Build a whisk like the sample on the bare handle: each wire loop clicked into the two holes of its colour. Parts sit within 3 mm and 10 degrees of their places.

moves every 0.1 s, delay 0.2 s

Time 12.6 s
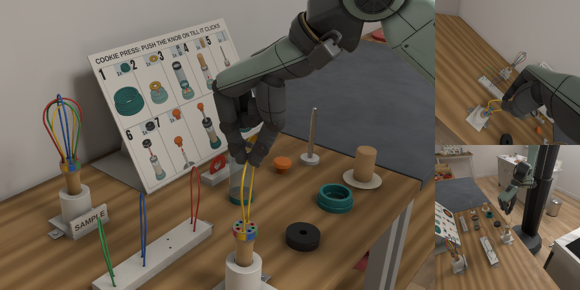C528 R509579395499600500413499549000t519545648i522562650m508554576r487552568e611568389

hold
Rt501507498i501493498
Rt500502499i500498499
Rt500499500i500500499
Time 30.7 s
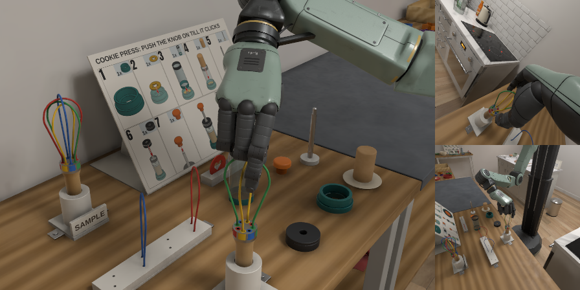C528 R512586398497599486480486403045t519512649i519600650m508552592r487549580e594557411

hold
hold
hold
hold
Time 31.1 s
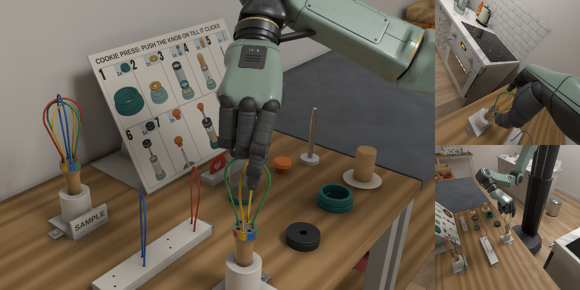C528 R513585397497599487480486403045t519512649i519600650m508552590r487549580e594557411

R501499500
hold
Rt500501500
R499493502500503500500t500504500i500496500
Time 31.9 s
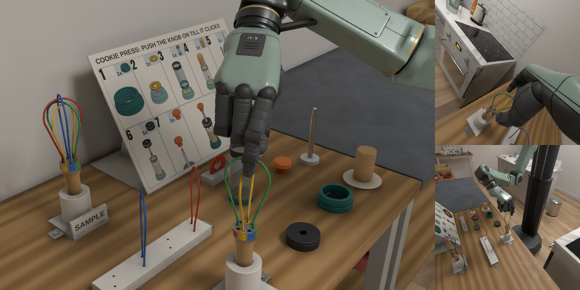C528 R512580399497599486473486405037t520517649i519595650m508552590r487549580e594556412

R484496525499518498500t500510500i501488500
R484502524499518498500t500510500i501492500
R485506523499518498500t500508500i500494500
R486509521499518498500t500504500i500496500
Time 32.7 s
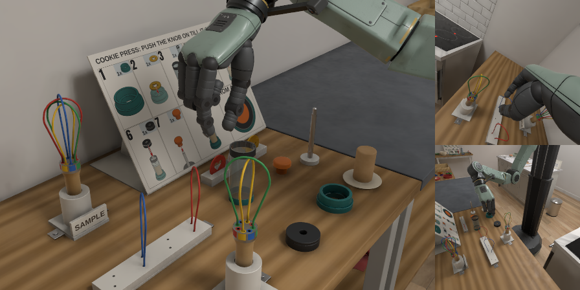C528 R498580419496599484424486436009t520535648i521575649m508552589r487549579e595555419

R489519517500518499500m500500501r500500501
R490522516499518499500
R490525515499518498500
R491526513500517498500
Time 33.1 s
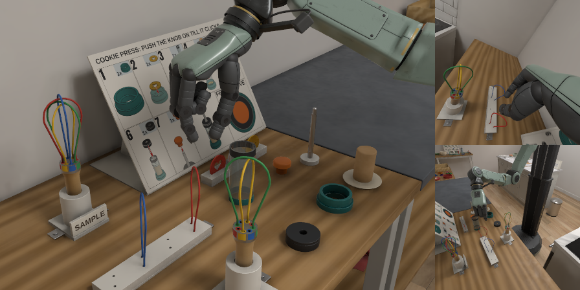C528 R493587426495598483410488457009t519536649i521576650m508553589r487548580e596556418

R493527510500515499500
R496524506500511499500
R498520503500507500500
R499517502501503500500
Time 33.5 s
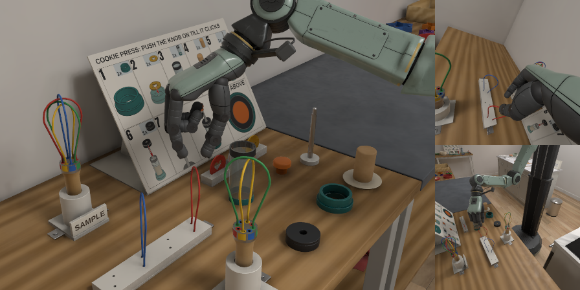C528 R489600432494598483402491482009t519536649i521576650m508552590r487549580e599559417

R500515501501501500500
R500509500
hold
hold
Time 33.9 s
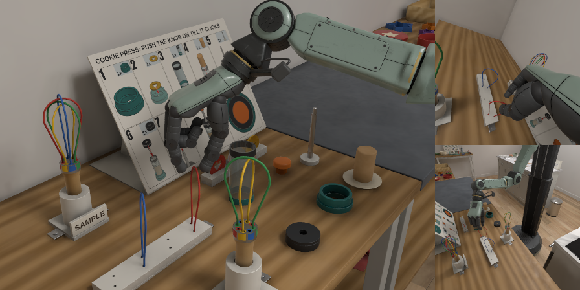C528 R489606433493598484402491485009t519536649i521576650m508552590r487549580e600559416

Rt500502500i500499500
Rt500505500i500496500
Rt500506500i500495500
Rt500505500i501494500
Rt500505500i501494500
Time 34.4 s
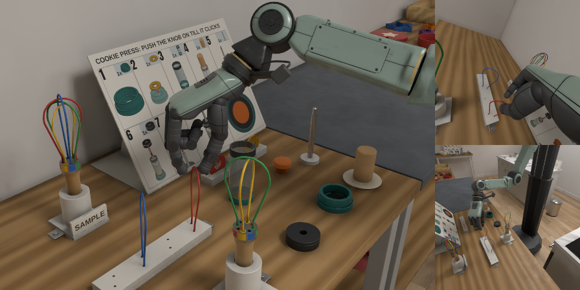C528 R489606433493598484402491485004t520540649i521573650m508552590r487549580e600559416

Rt500505500i501494500
R500499500t500505500i501494500
R500497500t500505500i501495500
R500494500t500503500i500497500
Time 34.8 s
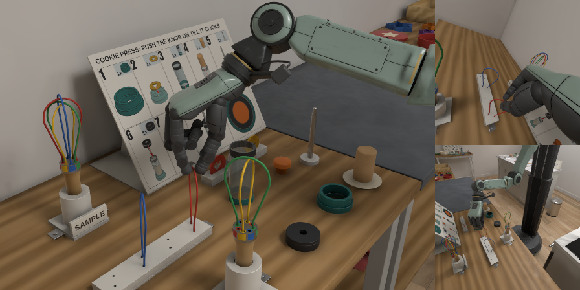C528 R489606433493598484402491485000t520545649i522567651m508552590r487549580e600559416

R500493500t500504498i500495498m500500499r500500499
R500492500t501507497i501492497m500500497r500500497
R501490500t501510496i502489496m500499496r500500496
R501483500500502500500i502491496m500500496
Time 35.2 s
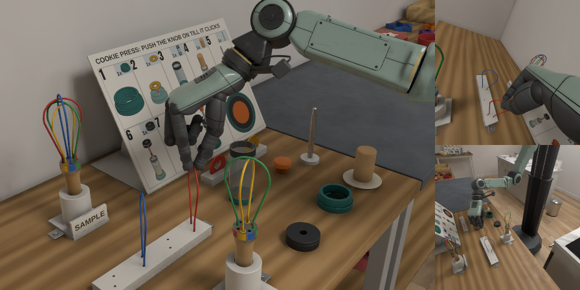C528 R489603433493598484402491485000t519546649i522564651m508552589r487549580e600559416

R502476499499505501500t501510497i501490497m500500496r500500496
R504469495498510502500m500500496
R507467493497515502500m500500496r500500497
R509467491497518502500i502490496m500500496r500501497
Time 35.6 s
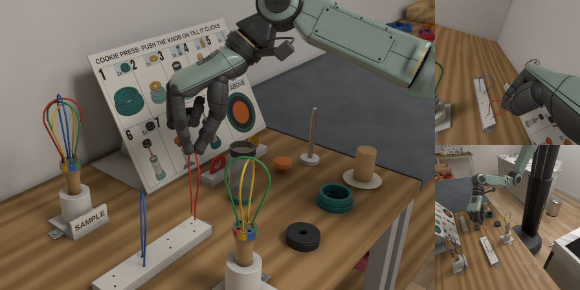C528 R490592432490598483401489493000t519547648i522564651m508552583r487549574e602561415

R510471489497518502500t501508498i501492497m500500496r500501497
R509473488497518502500m500500496r500501497
R509475488497517502500m500501497r500501497
R510476488497517502500r500501497
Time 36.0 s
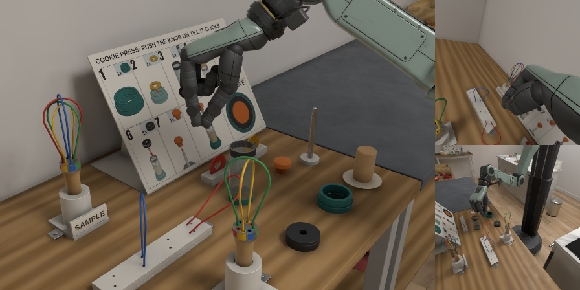C528 R493580428483597483403486518000t519549648i522562650m508552579r487550571e606564410

R511477487497517502500t502509497i502489496m500502498
R512478486498518502500r500501499
R512479486498518501500t502502499i501496499r499501499
R512480486497517501500t501501499i500497499m500499502r500500501
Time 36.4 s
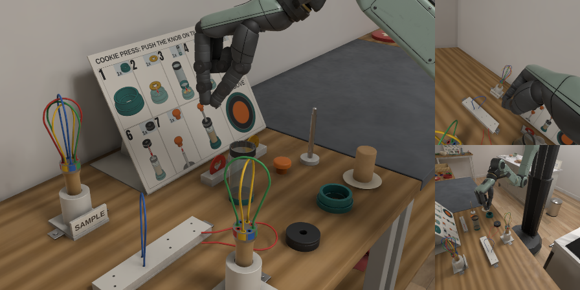C528 R498569423474595484412483544000t518549648i522563650m508554576r487551568e610567405

R512480485497517502500i501497499m500499504r500499503
R512481484497517502500m500499505r500499504
R513481483497518502500r500499504
R514480482498518501500m500500503
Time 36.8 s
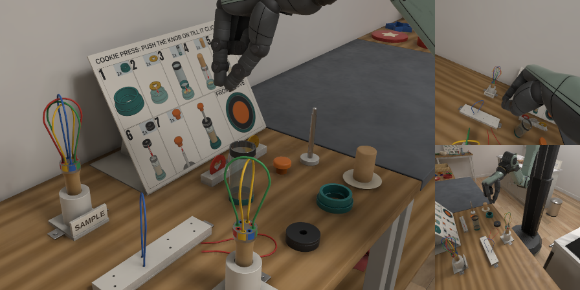C528 R503560416467594488428483567000t519548648i523563650m508553578r486550569e612569399

R515481481498517501500
R516481479497517501500
R517482477497517501500
R519484475498516501500
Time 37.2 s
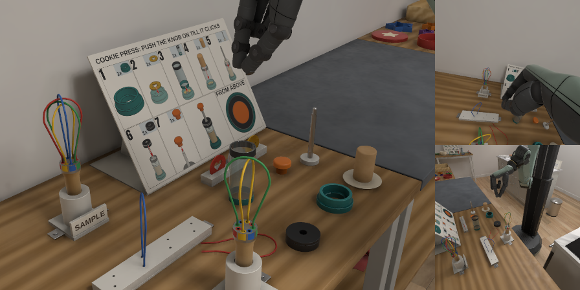C528 R510551409461592494450484585000t519548648i523563650m508553582r486550573e610568392

R520487474498513501500
R517492477499507500500t501502499
R513497483500502499500i500498499
R506500492
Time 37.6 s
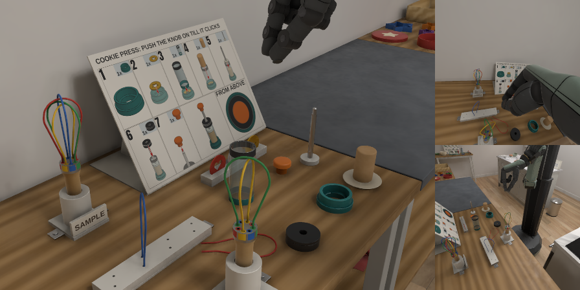C528 R519544397457590500471486595000t519548648i523563650m508553582r486550573e608566382

R501501498
hold
hold
hold
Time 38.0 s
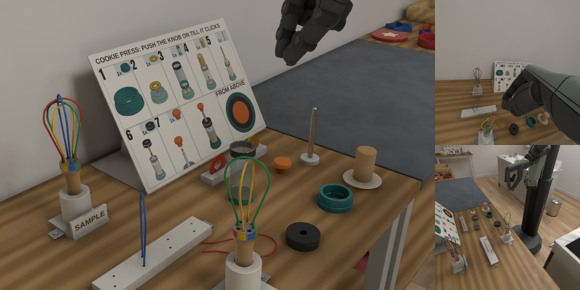C528 R521544395457590500471486595000t519548648i523563650m508553582r486550573e608566381

Rt500495501i499507502
Rt500479504i498522504m500499502r500500502
Rt498457504i497546502m500499505r500499504
R500500500t501451500i498551497m500500506r500499506
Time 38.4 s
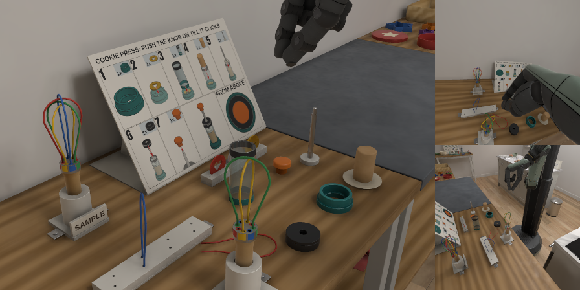C528 R521544395458591500471486595000t519546648i522566651m508553582r486550573e608566381

Rt501461497m500500506r500499505
Rt502476495i500521495m500500503
hold
Rr500500501
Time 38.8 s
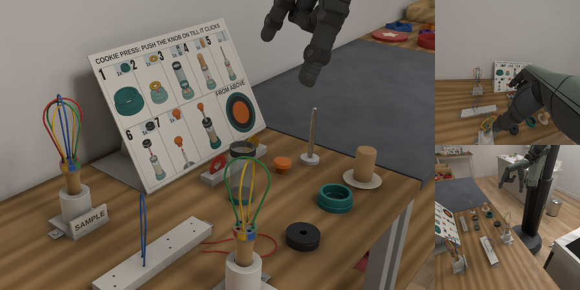C528 R521544395458591500471486595076t519492649i520621649m508552589r486548579e608566381

hold
R500501503t500507501i500498501
R502504513500499499500t500511502i500494502
R504510523501497498500t500513501i500491502
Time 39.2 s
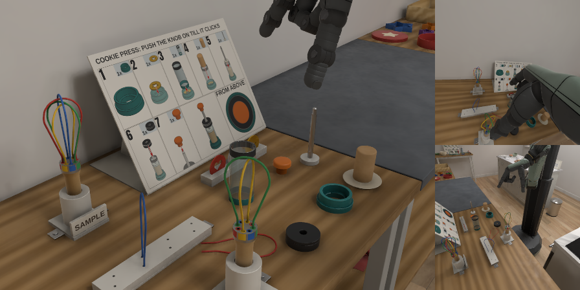C528 R521544395458591500471486595083t520487647i520626648m508552589r486548580e608566381

R504519526502494496500t500512500i500490501
R504527525502493495500t500510500i500489500
R503531521502492495500t500510500i500490500
R502534517502492495500t500509497i500490500
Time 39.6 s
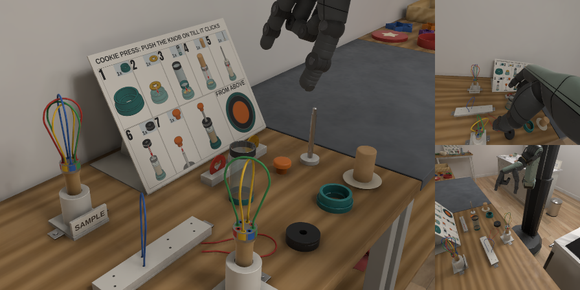C528 R522552406463593499463486592059t520504649i520613650m508552589r486548580e614570387

R502535514503492495500t500510490i499490495
R502536513503491495500t501511483i499490491
R501537512503490494500t502509483i501491486
R501537510503490494500t502506489i503491485
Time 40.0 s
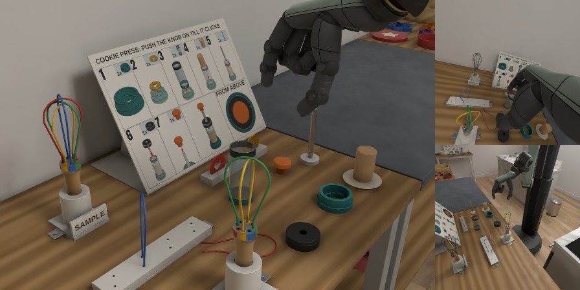C528 R523568413471596498449487585039t520517640i519598646m508552589r486548580e625573392

R501537509503491494500t501506495i503491489
R500537508503491494500t500508498i502490494
R500538506503490494500t500510500i501490499
R500538506503490495500t500507500i501490500
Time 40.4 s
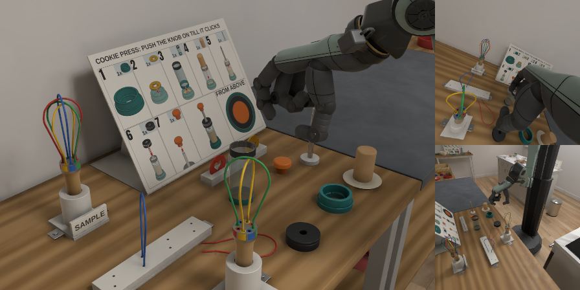C528 R524583417480598499438489577026t522525629i522588631m508552589r486548580e631575393

R501538506503490495500i501490500
R501538506503491494500t500504500i500495500
R500538505502491494500t500506500i500496500
R499538504502491495500t501500499i501496499r500500499
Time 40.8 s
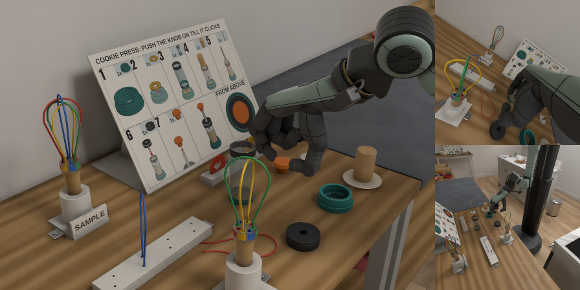C528 R525600419490599501425492566012t522533629i524576631m508552589r486548580e636576394

R500538504503491495500t502509495i503485493m500500497r500500497
R500537503503492495500t500499500i500499500m500500501r501500500
R500533502502494496500t499502501m500500501r500500501
R500527502501495497500i498508504
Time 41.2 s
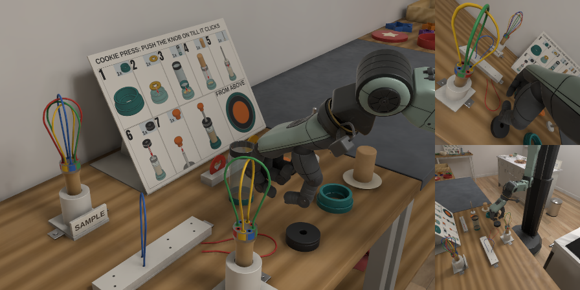C528 R525620421500600504416498554000t523540626i526565627m508552588r487548578e637576395

R500522502501496498500
R500517501501497499500t500501500
R500513500
R500511500500499500500
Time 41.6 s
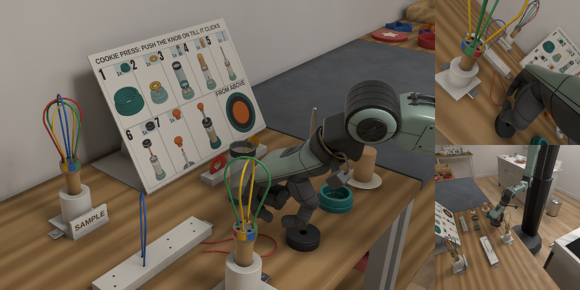C528 R525630422503600506412500548004t522539629i524573631m508552590r486549580e637576395

R501509500
R500507501
R500507501
R500506500
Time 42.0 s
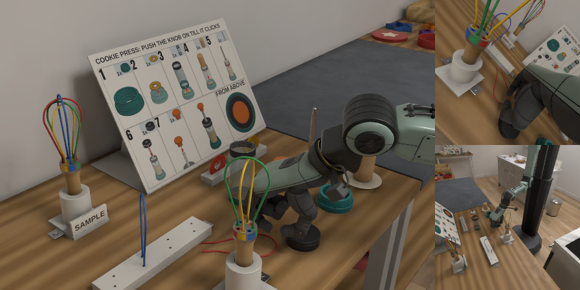C528 R525634422503600506412500547004t522540629i524573631m508552590r486549580e637576395

R500506500
R500506500
R500506500
R500505500
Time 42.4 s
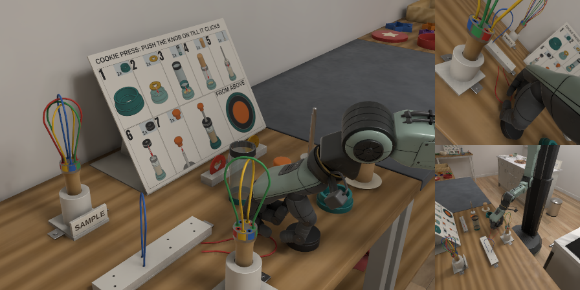C528 R525637423503600506412500547004t522540629i524573631m508552590r486549580e637576395

hold
hold
R500501500
R500503499500503500500
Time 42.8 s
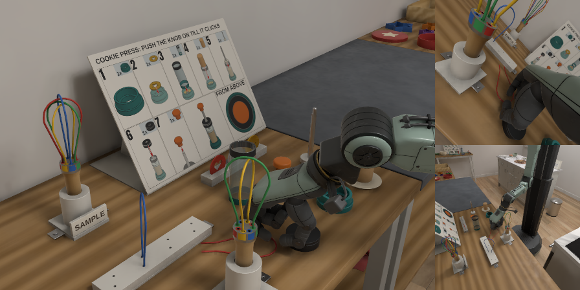C528 R525638423503600506412500547004t522540629i524573631m508552590r486549580e637576395

R500505499501506500500
R500506499501505500500
R500505500500503500500
R500505500
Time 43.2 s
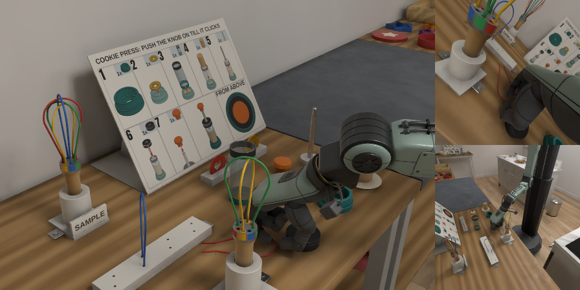C528 R525640422504600506415500552004t522540629i524573631m508552590r486549580e636576395

R500505500
R500505500
R500505500
hold
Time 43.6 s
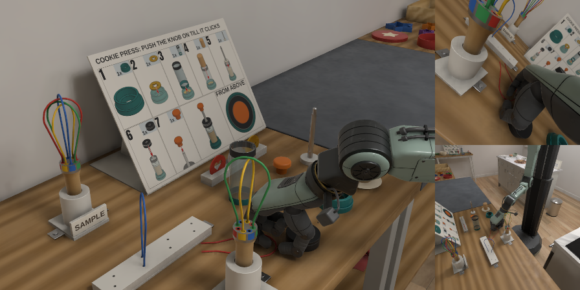C528 R525642422504600506416500554004t522540629i524573631m508552590r486549580e636576395

R500502500
hold
Ri500501501
Rt500502500i500499501
Rt500505500i500496501
hold
Rt500504500i501495500
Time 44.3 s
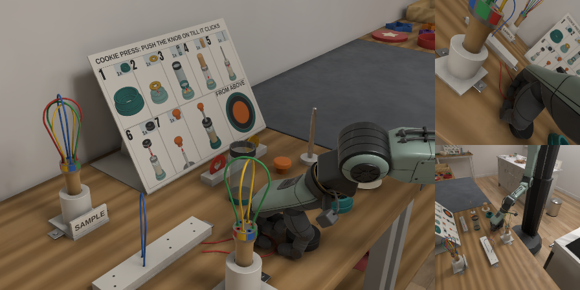C528 R525643422503600506416500554002t522540628i524572630m508552590r486549580e635576395

Rt500503500i501495500
Rt500503500
Rt500503500i500496501
Rt500504500
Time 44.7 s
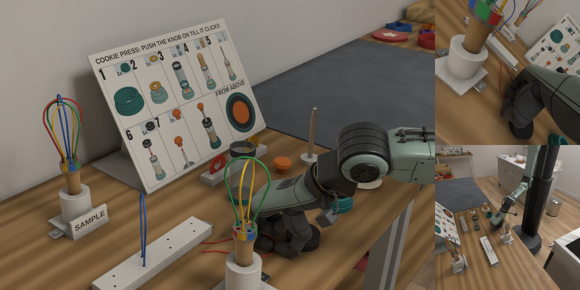C528 R525643422503600506416500554000t522545629i525566630m508552590r486549580e635576395

Rt500499500i500500501
Rt500501499i500500499m500500498r500500498
Rm500500497r500500497
R501501496500503499500t500502499i500498500m500500497r500500497
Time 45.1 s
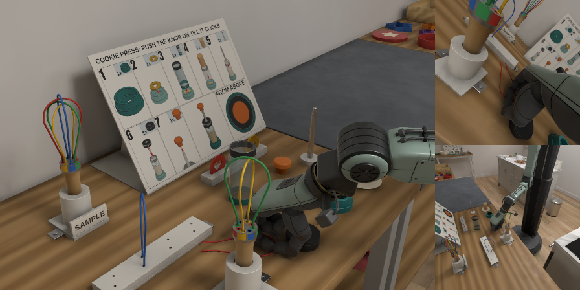C528 R524643422503600506416500554000t522547629i525564630m508552589r486549580e635576395

R501499492500507500500m500500497r500500498
R500499489500509500500
R500500488500510500500r500500499
R499500487500511500500
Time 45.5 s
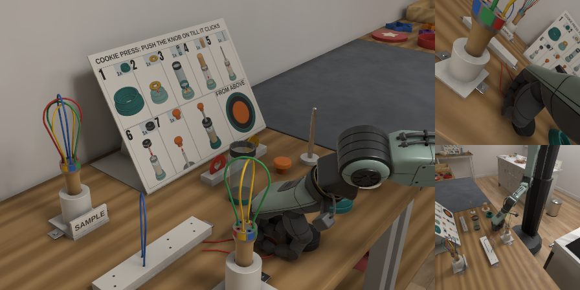C528 R525643420504600506420500559000t522547629i525564631m508552586r487549576e635576394

R498500488500510500500i500499499
R498501491500508499500
R499501494500505499500
R500501496500502500500
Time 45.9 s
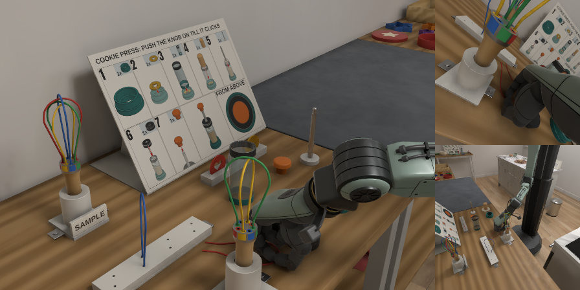C528 R524643415504600505430499571000t522547629i525564631m508552585r487549576e632575393

R500501499500501500500
hold
hold
Rt500501500i500499500
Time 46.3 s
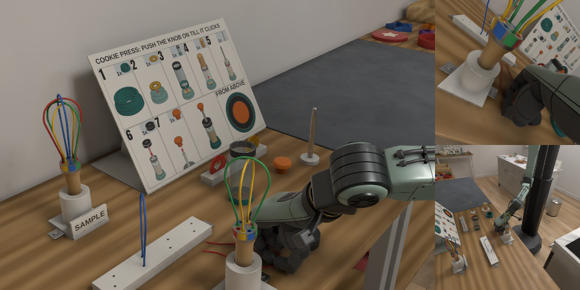C528 R524643413505600505432500574000t522547629i525564630m508552585r487549576e630575392

Rt499500500i500500501
Rt500499500i500501500
Rt500499500
Rt500498500i499502500
Ri499503500
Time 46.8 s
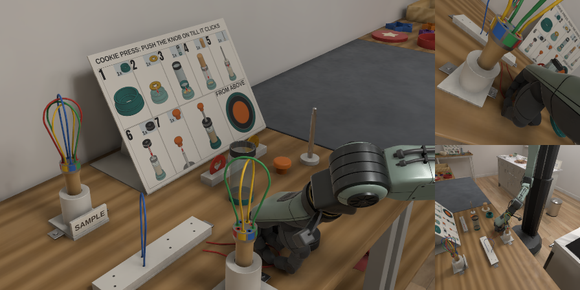C528 R524643413505600505432500574000t522546629i525564630m508552585r487549576e630575392

Rt500494500i499507500
Rt501491500i499511501m500500502r500500502
Rt501491500i499510501m500500503r500500503
Rt501495500i499508501r500500503
R501500500500498500500t500501500i499505501m500500502r500500502
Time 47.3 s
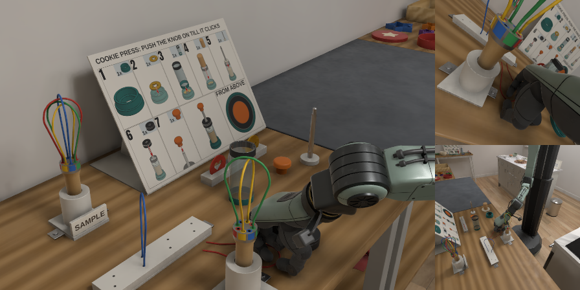C528 R524643413505600505432500574004t522539629i524572630m508552586r487548577e630575392

R501499501500494500500t500503500m500500502
R502498503499490500500
R502497503499486501500i500500501
R503498504499484501500i500497500
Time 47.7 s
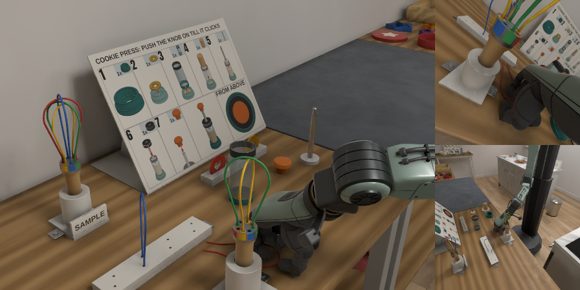C528 R525643414505600505428500569007t522538629i523578630m508552589r487548579e632575393

R503500503499483500500i501496500
R502500503499483500500
R501501504499484501500i500498500
R501501504499485501500
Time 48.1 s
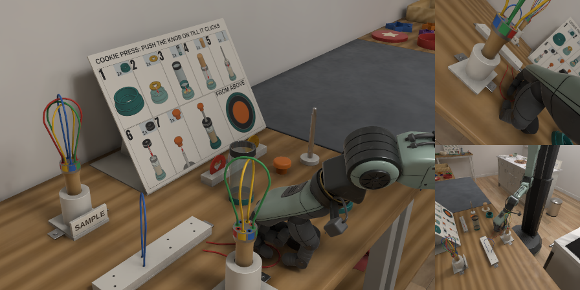C528 R526642415503600505413501549005t523539629i524575631m508552590r487548579e637576394

R501501504499486501500
R501502503499488501500
R501503502500492500500
R501503501500496500500
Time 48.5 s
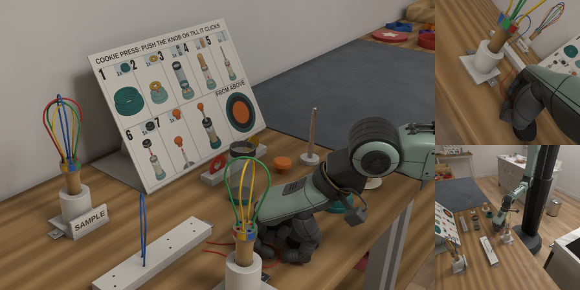C528 R526643417501600504403500526004t523539629i524574631m508552590r487548579e640576395

hold
hold
Ri500499500
Rt500504500i501496500
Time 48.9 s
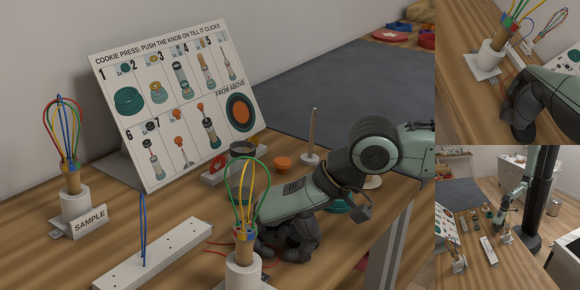C528 R526643417500600504403499522004t523539629i524573630m508552590r487548579e640576395

hold
Rt500504500i501496501
Rt500503500i500496501
Rt500503500i500496501
Rt500503500i500496501
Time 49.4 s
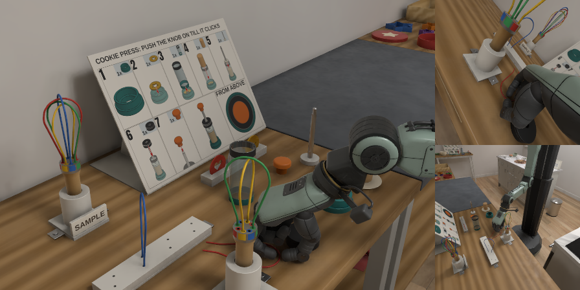C528 R526643417500600504403499523000t523544629i525569630m508552590r487548579e640576395

Rt499504500i500496501
Rt500504500i500496500
Rt500504500
R501502500t500501499i500499500m500500499r500500499
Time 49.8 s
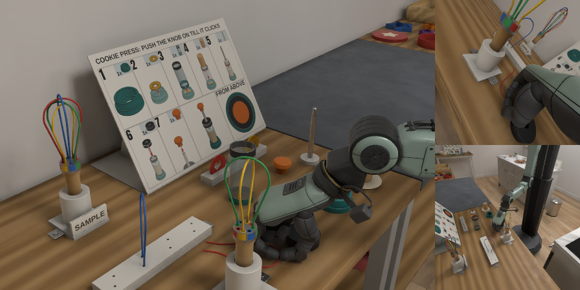C528 R526643417500600504403499523000t522547629i525564631m508552590r487548579e640576395

R501499500i500499499m500500497r500500498
R501496500r500500497
R500492500t500502499i500498499m500500497
R499491500m500500498
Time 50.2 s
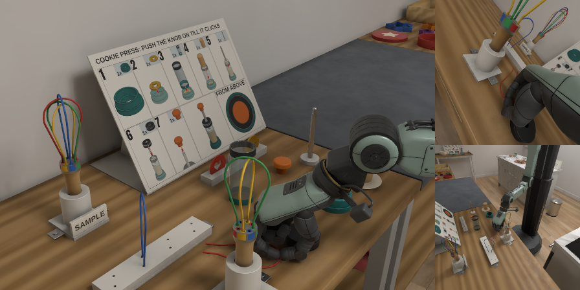C528 R526642417500600504403500523000t522547629i525564630m508552587r487549577e640576395

R498488500r500500499
R497484501m500500499
R495480501
R492475502
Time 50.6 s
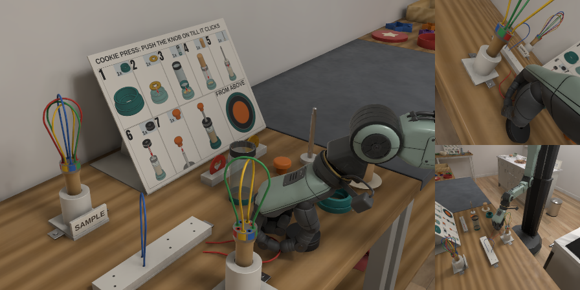C528 R525638417500600504403500523000t522547629i525564631m508552585r487549576e640576395

R489474503500499500500
R487475503500499501500
R485476503501500503500
R484478504501500506500
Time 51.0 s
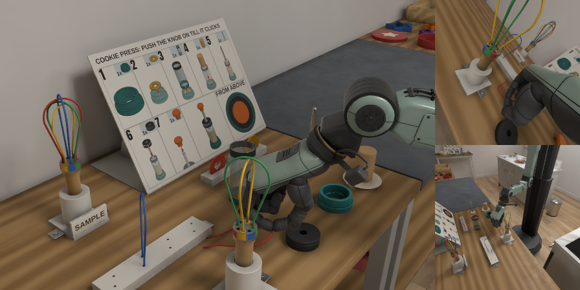C528 R522627418500600504402499522000t522547629i525564631m508552585r487549576e637576396

R483480504502500509500
R482482504503500511500
R480485504503499511500
R478487505502499511500
